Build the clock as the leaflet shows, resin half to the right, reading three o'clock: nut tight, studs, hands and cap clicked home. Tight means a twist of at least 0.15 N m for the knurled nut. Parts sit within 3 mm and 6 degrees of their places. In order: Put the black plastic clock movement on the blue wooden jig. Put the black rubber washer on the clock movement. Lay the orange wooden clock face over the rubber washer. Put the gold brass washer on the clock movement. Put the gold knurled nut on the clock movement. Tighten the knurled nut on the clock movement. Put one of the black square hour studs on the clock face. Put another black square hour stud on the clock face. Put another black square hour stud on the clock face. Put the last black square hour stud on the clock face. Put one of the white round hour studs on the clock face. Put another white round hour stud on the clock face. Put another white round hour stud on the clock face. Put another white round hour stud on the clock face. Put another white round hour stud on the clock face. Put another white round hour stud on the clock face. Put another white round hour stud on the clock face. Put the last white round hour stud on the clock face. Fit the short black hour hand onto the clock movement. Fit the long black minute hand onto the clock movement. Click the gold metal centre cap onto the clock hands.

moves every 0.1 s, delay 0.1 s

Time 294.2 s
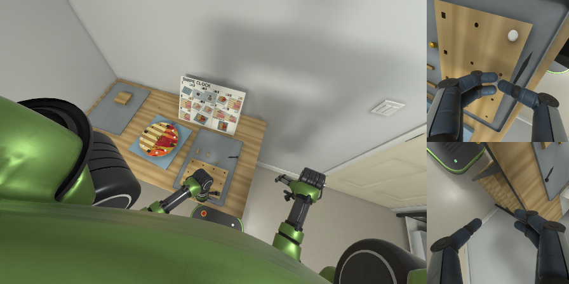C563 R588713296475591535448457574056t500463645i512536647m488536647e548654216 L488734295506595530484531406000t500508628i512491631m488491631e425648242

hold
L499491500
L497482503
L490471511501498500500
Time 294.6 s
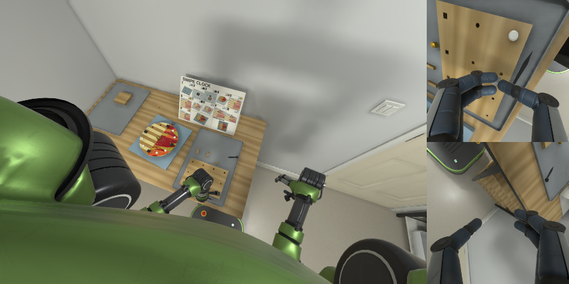C563 R588713296475591535448458574056t500463645i512536647m488536647e548654216 L487733295506595530484531406000t500508628i512491631m488491631e425648242

L480464522501496500500
L468462536502493500500
L457465547503492501500
L449476556505491501500
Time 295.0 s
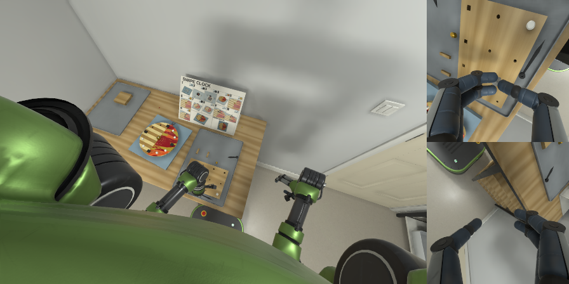C563 R588713296475591535448458574056t500463645i512536647m488536647e549654216 L481723302505595531488532406000t500508628i512491631m488491631e427647236

L444486561506490501500
L441494564506490501500
L440498565505490501500
L439500565504491501500
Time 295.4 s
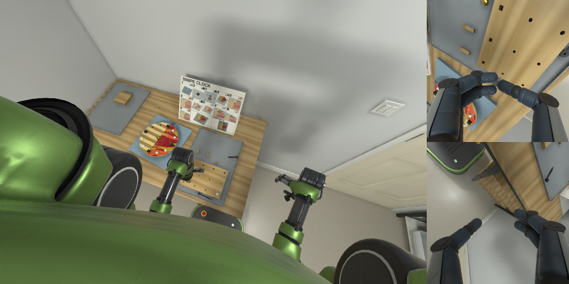C563 R588713296475590535448457574056t500463645i512536647m488536647e548654216 L465718321502593537498537407000t500508628i512491631m488492631e442649233

L439500566504491501500
L439500566503491501500
L439499566502490501500
L439499566501490501500
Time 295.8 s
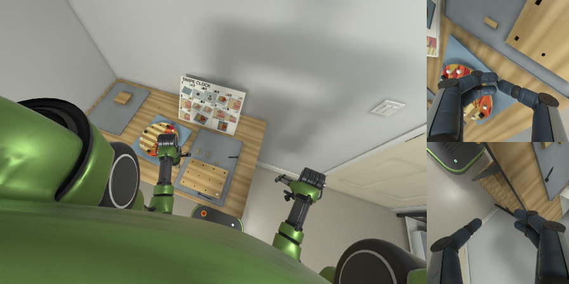C563 R588713296475591535448457574056t500463645i512536647m488536647e548654216 L447718341498592540506540408000t500508628i512491631m488492631e452653247

L439499566500490501500
L440499566500491501500
L440499566500491501500
L440498566500491501500
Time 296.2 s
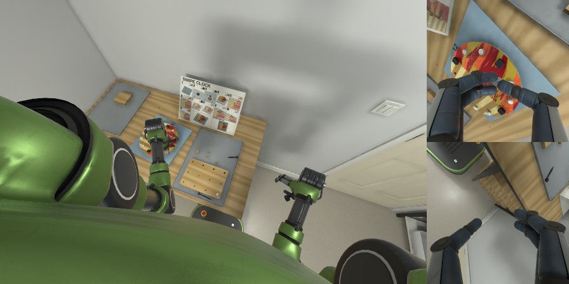C563 R588713296475591535448458574056t500463645i512536647m488536647e548654215 L428718362494592539515540410000t500508628i512491631m488492631e450655269

L441498565501491501500
L441498564501490501500
L443500563502491501500
L449508556502491501500
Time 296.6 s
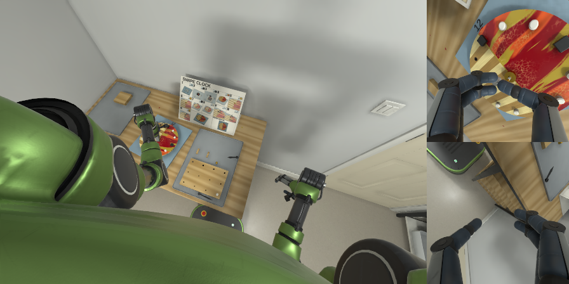C563 R588713295475591535448458574056t500463645i512536647m488536647e548654215 L410718382490592539524540412000t500508628i512491631m488492631e442650292

L457518547502492501500
L470524531
L483524517
L493517506
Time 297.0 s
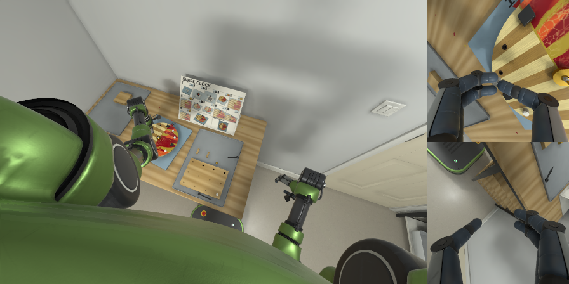C563 R589713295475591534448458574056t500463645i512536647m488536647e549654215 L397724396486591539530542414000t500508628i512492631m488492631e432639312

L498508501501499500500
L500502499
hold
hold
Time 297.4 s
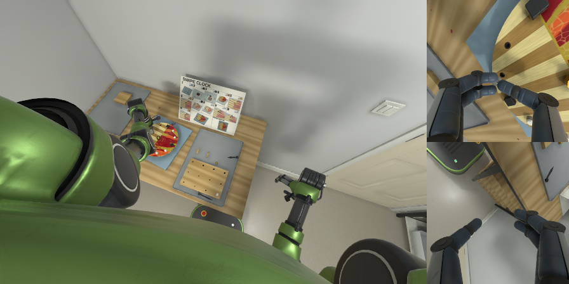C563 R588713295475591535448458574056t500463645i512536647m488536647e548654215 L396727397486591540531542415000t500508628i512492631m488492631e429636317

hold
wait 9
L502501499500500501500
L503504500
L503506500
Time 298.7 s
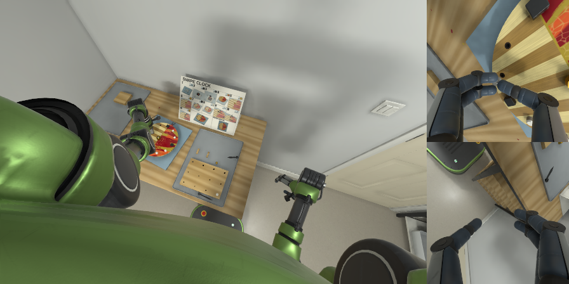C563 R588713295475591534448458574056t500463645i512536647m488536647e549654215 L396727397486591540531542415000t500508628i512492631m488492631e429636317

L502506500
L501506498
L501505498
L501503498
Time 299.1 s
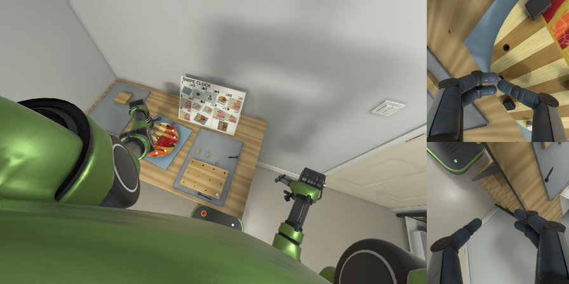C563 R588713295475591534448458574056t500463645i512536647m488536647e549654215 L396730398485591540531542415000t500508628i512492631m488492631e429634318

L501501498
hold
hold
Lt500499500
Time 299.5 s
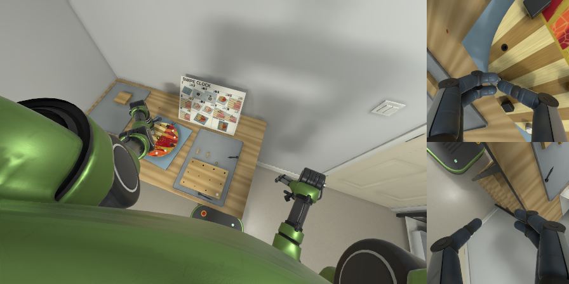C563 R588713295475591535448458574056t500463645i512536647m488536647e549654215 L397731398485591540531542415000t500508628i512492631m488492630e429634319

hold
hold
L501501499
L501504498
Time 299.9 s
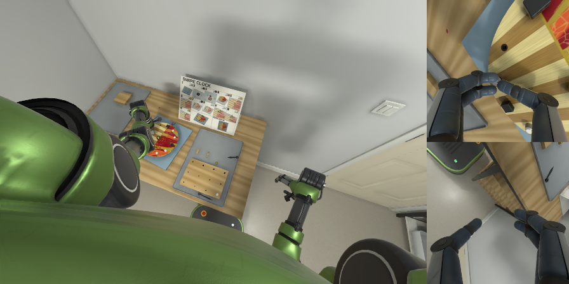C563 R588713295475591534448458574056t500463645i512536647m488536647e549654215 L397731397485591540531542415000t500508629i512492631m488492630e429634319

L501505498
L501504498
hold
hold
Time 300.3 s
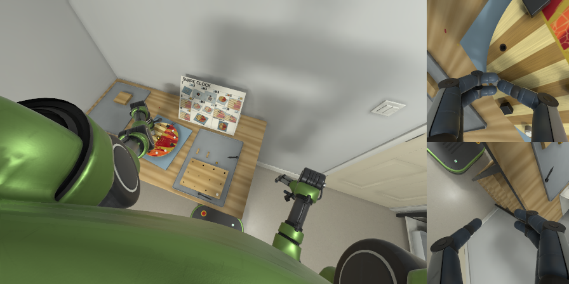C563 R588713295475591535448458574056t500463645i512536647m488536647e549654215 L397732398485591540531542415000t500508629i512492630m488492630e429633320

L501499499
L501497499
L501495499
L501494499
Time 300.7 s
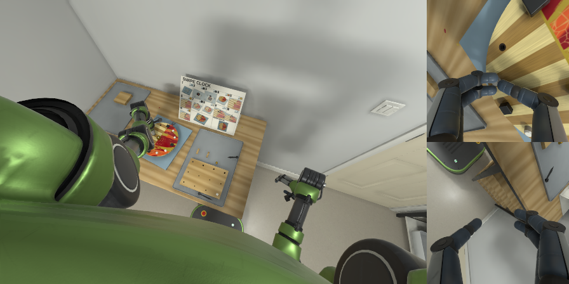C563 R588713295475591535448458574056t500463645i512536647m488536647e549654215 L397732397485591540531542415000t500508629i512492630m488492630e429633320

hold
L500495499
hold
hold
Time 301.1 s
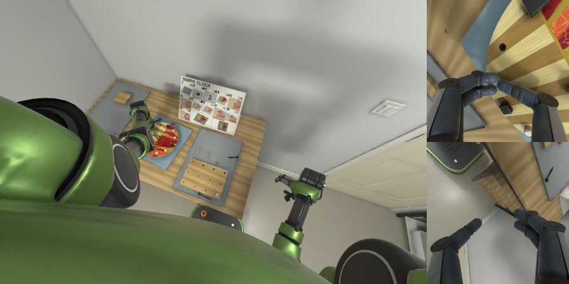C563 R589713295475591534448458574056t500463645i512536647m488536647e549654215 L397731397485591539531542415000t500508629i512492631m488492631e429634318

hold
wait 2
L501500499t500500499i500500499m500500499
L501502499t500506500i500494500m500494500
Lt500512501i500488500m500488500
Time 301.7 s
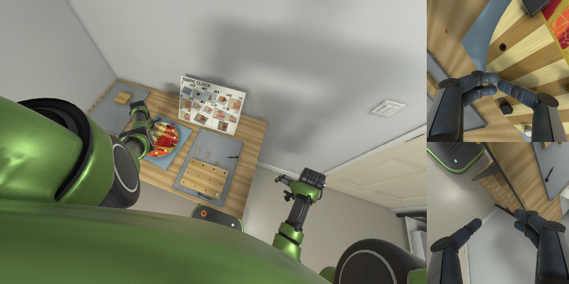C563 R588713295475591534448458574056t500463645i512536647m488536647e549654215 L397731397485591540531542415000t500508629i512492631m488492630e429634318

Lt500514501i500486500m500486500
L501498499t500513501i500488500m500488500
L501499497t500511501i500494500m500494500
L501497497t500510502
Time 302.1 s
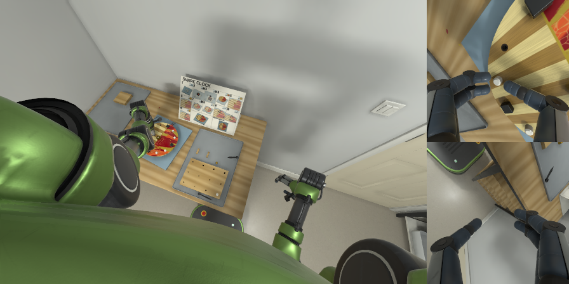C563 R588713295475591534448458574056t500463645i512536647m488536647e548654215 L396731398485590540531543415022t500519628i512480630m488480630e429633320

L501494496t500508502
L501488496
L501480497t500504502
L502469496t500499500
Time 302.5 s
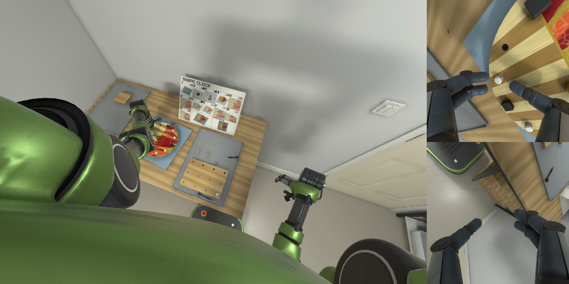C563 R588713295475591534448458574056t500463645i512536647m488536647e549654215 L397730398485591540531542415033t500527629i512478630m488478630e429635318

L507463492t500496500
L522469477500500499500t500495499
L539480460499500499500
L554491445
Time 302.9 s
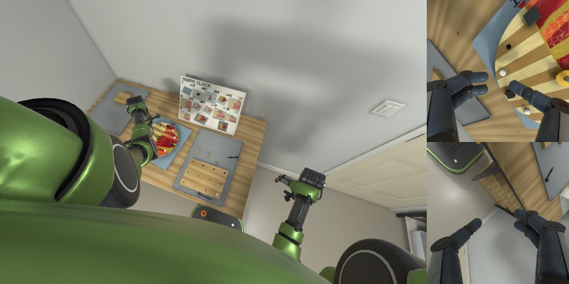C563 R588713295475591534448458574056t500463645i512536647m488536647e549654215 L398720396485591540531542415031t500525630i512478630m488478630e432640311

L562496436t500499500
L566498432
L567499431
L567500431
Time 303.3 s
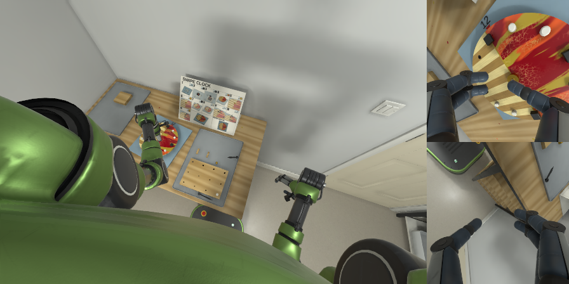C563 R588713295475591534448458574056t500463645i512536647m488536647e548654215 L415718379485591539531542415029t500523629i512478630m488478630e443651290

L566500431
L566500432499500499500
L566500432498500499500
L565500433496500498500
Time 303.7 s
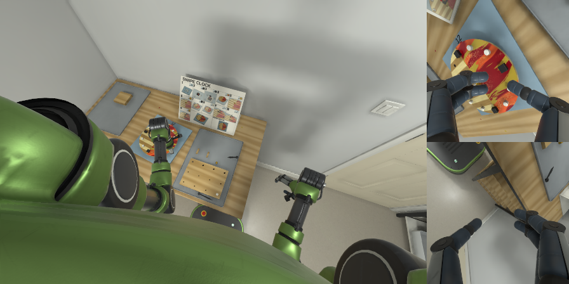C563 R588713296475591534448458574056t500463645i512536647m488536647e548654215 L435718359485591539531542415029t500523629i512478630m488478630e451655267

L565500432495501498500
L564500433495501498500
L565500432496501498500
L565500432497500498500
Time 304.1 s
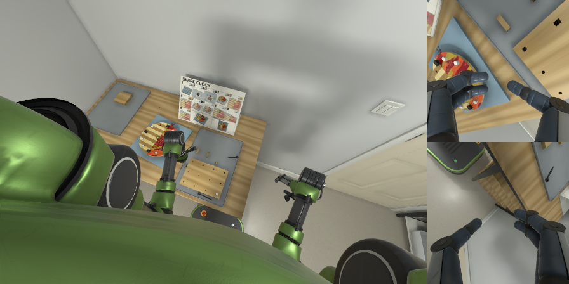C563 R588713296475591534448458574056t500463645i512536647m488536647e548654216 L456718339486593535532538413029t500523629i512478630m488478630e450654249

L565500432497500498500
L564500432
L564500432497500497500
L565501433
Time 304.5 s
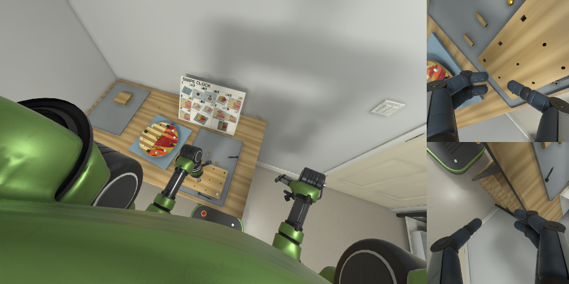C563 R588713296475591535448458574056t500463645i512536647m488536647e548654216 L476718318486594533532535412029t500523629i512478630m488478630e438651240

L564504434497500497500
L558514440
L549525448497500498500
L535530463
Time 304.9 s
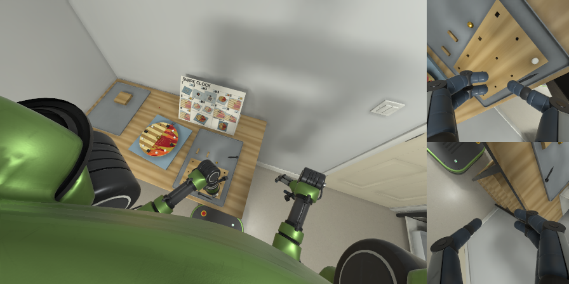C563 R588713296475591535448458574056t500463645i512536647m488536647e549654216 L495719299488594531532534412029t500523629i512478630m488478630e427650247

L521529476
L510521488
hold
hold
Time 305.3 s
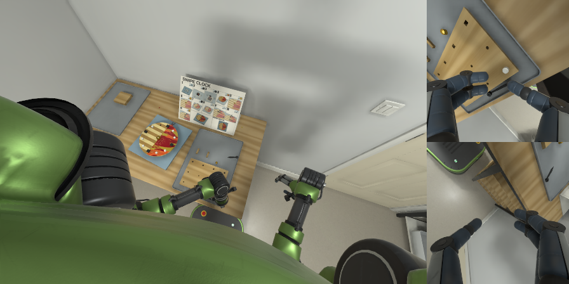C563 R588713296475591535448458574056t500463645i512536647m488536647e548654216 L504727289488595530533532411029t500523629i512478630m488478630e427652254

hold
L500501499
hold
hold
hold
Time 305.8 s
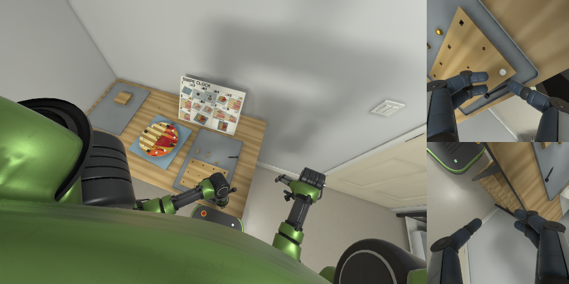C563 R588713296475591535448458574056t500463645i512536647m488536647e548654216 L504729289489595529533531411029t500523629i512478630m488478630e428652254

hold
hold
hold
L499500500
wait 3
L499510499t500496500i500504500m500504500
L499519499499501500500t500495500
L499525499t500495500i500505500m500504500
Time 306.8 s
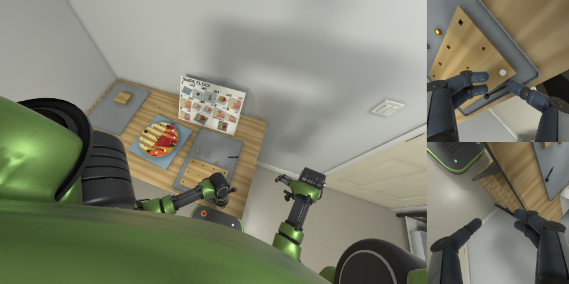C563 R588713296475591535448458574056t500463645i512536647m488536647e548654216 L504730289489595529533531411025t500522629i512479630m488479630e428652254

L499525500t500495500i500505500m500504500
L499521500t500499500i500500501m500500501
L500516500t500496498i500502499m500503499
L500510499t500499500i500502500m500503500
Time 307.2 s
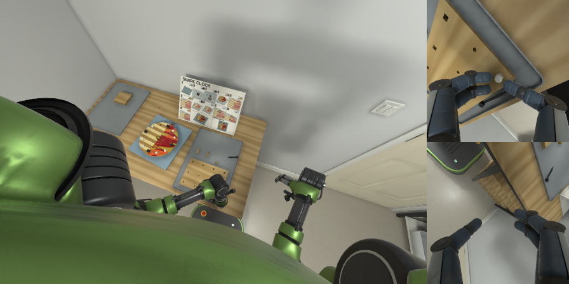C563 R588713296475591535448458574056t500463645i512536647m488536647e548654216 L504738289489595528532530410017t500517629i512483631m488482631e430652255

Lt500496498i500503499m500503499
L499502499t500493497i500506498m500505498
Lt500491495i500507497m500506497
Lt500503502i500500501m500500501
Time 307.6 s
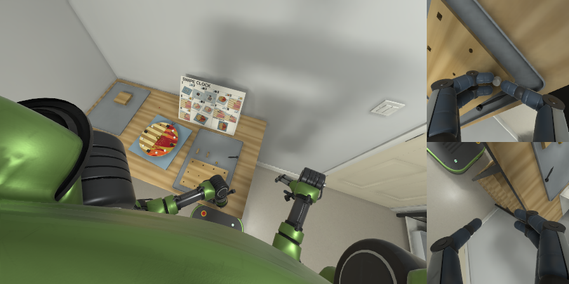C563 R588713296475591535448458574056t500463645i512536647m488536647e548654216 L504740289489595529532530410008t500512627i512487629m488486629e431652255

Li500497502
Lt500501504i500501502m500501502
Li500504501m500504501
L500500500
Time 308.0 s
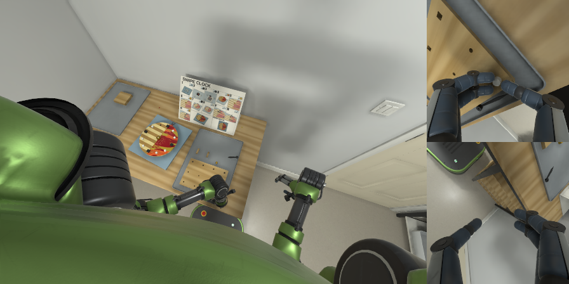C563 R588713296475591535448458574056t500463645i512536647m488536647e548654216 L504740289489595528532530410008t500513629i512488630m488487630e431652255

Lt500495500i500505500m500505500
Lt500501500i500505500m500505500
Lt500501500i500506500m500505500
Lt500498499i500501499m500501499
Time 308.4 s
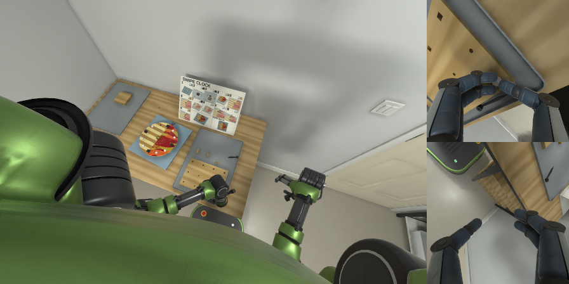C563 R588713296475591535448458574056t500463645i512536647m488536647e548654216 L504739289489595529532530410002t500511630i512491632m488492631e431652255

L499501499i500501498
L499502499t500496498
Lm500501499
hold
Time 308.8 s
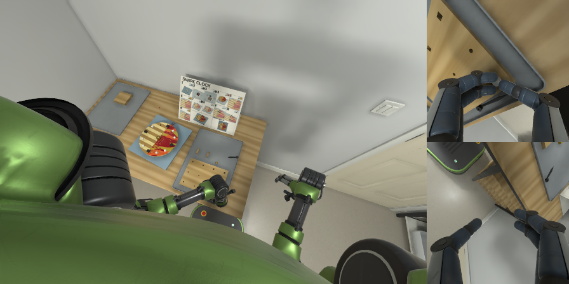C563 R588713296475591535448458574056t500463645i512536647m488536647e548654216 L504740289489595529532530410002t500510629i512491631m488491631e431652255

hold
hold
L500498499
L500496499
L500492499
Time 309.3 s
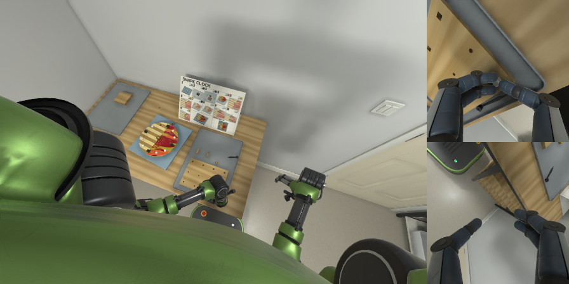C563 R588713296475591535448458574056t500463645i512536647m488536647e548654216 L504740289489595529532530410001t500510629i512491631m488491631e431652255

L499489500
L499486500
L499485500
L500488499
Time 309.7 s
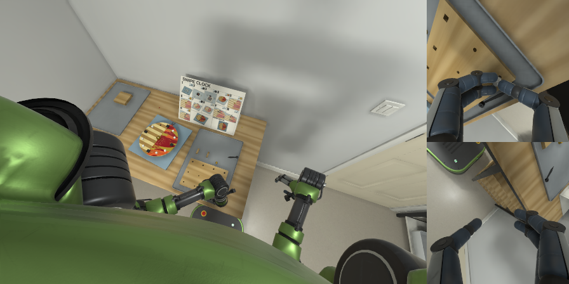C563 R588713296475591535448458574056t500463645i512536647m488536647e548654216 L504736289489595528532530410000t500509628i512491631m488491631e430652254

hold
hold
hold
hold
L499491501
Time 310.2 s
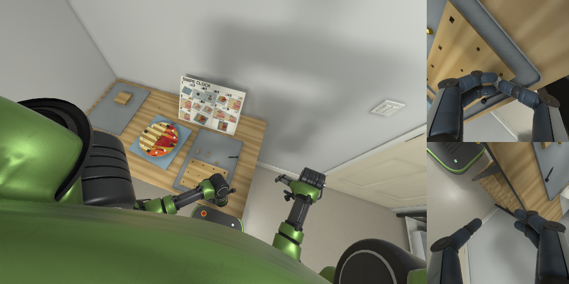C563 R588713296475591535448458574056t500463645i512536647m488536647e548654216 L504734289489595528532530410000t500509628i512491631m488491631e429652254

L496481504
L488468514501500500500
L477461525
L464462541502500501500
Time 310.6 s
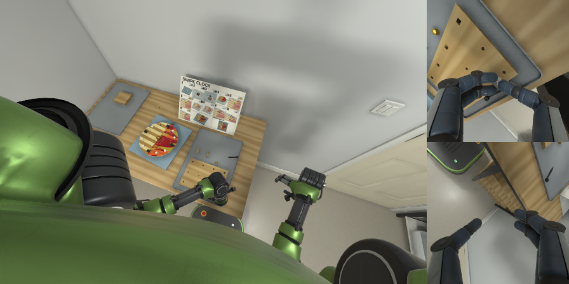C563 R588713296475591535448458574056t500463645i512536647m488536647e548654216 L503730290490595529532530410000t500509628i512491631m488491631e428652253

L454468553
L446479562503499502500
L441488567
L439495569503500502500
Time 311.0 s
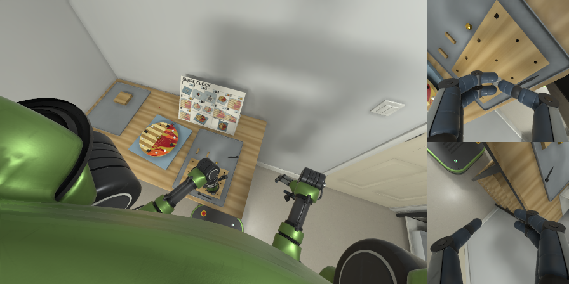C563 R588713296475591535448457574056t500463645i512536647m488536647e548654216 L492719305490595530532532411000t500509628i512491631m488491631e431651244

L438498571503500502500
L438499571503500502500
L438500571503500502500
L438500571503500502500
